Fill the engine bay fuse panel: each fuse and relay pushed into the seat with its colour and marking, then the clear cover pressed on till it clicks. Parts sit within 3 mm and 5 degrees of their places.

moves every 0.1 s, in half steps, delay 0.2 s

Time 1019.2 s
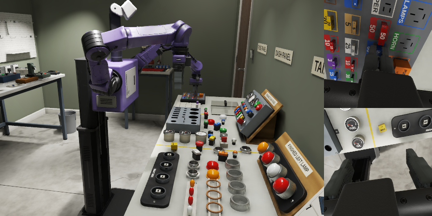C517 R518558516500600500481500402094e438516493 L568621732500600500598500482008e507520698

hold
L500496500500500500514
L500498500
hold
L500498500
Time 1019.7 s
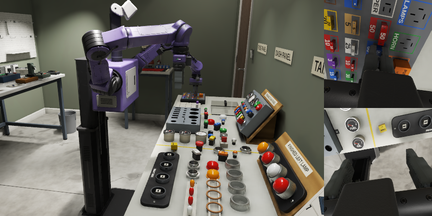C517 R518558516500600500481500402094e438515493 L569620732500600500598500482022e507520698

L500482500
L500464496
L498452467
L494452433500500500505
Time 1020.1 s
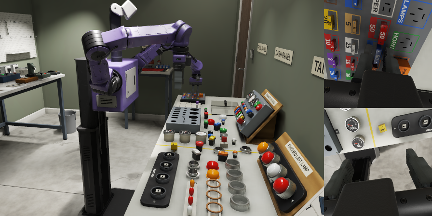C517 R518558516500600500481500402094e438515493 L569620732500600500598500482022e507520698

L493462397
L492476373
L491488360
L491498355e489466427
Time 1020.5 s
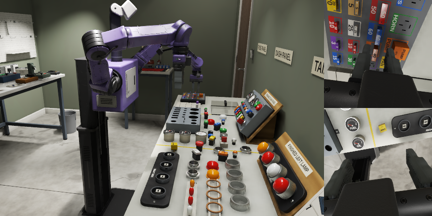C517 R517558516500600500481500402094e438515493 L568612722500600500598500482027e503512690

L490508353
L490518356
L491534376
L493550402
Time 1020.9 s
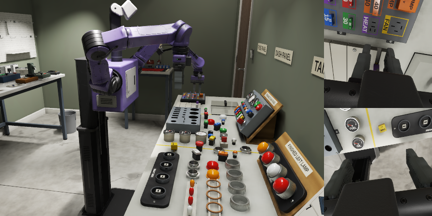C517 R518558516500600500481500402094e438515493 L567612703500600501598500482027e502508681

L496562437
L498564467
L498548488
hold
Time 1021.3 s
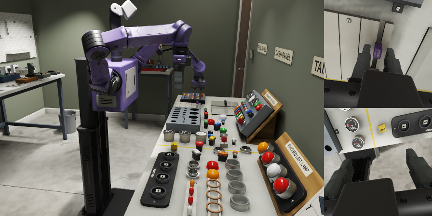C517 R517558516500600500481500402094e438515493 L566618685500600501598500482027e504508672

hold
hold
L500502500
hold
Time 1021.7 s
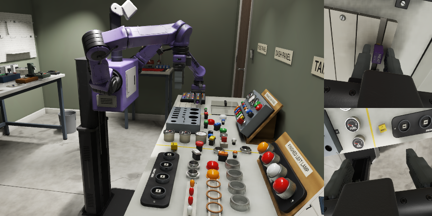C517 R518558516500600500481500402094e438515493 L566624684500600500598500482027e507511671

L501502502500500500473
L500500500
hold
hold
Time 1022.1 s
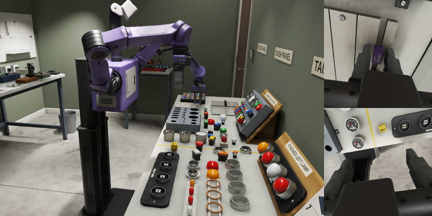C517 R518558516500600500481500402094e438515493 L566624684500600500598500482014e507511672

hold
L500498500
L500494500
L500480500
L500464504
